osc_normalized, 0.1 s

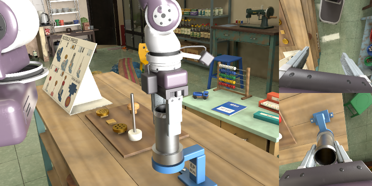R -23 -482 1021, 0 0 -100, -98 -18 0, 50. L 347 -40 1193, 0 0 -100, 0 100 0, 94. Base. Camera -552 -321 1287, 92 -19 -33, -22 -97 -6

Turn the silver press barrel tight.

[0.000, 0.000, 0.000, 0.000, 0.000, -0.005, -0.34, 0.000, 0.000, 0.000, 0.000, 0.000, 0.000, -1.00, 0.000, 0.000, 0.000]
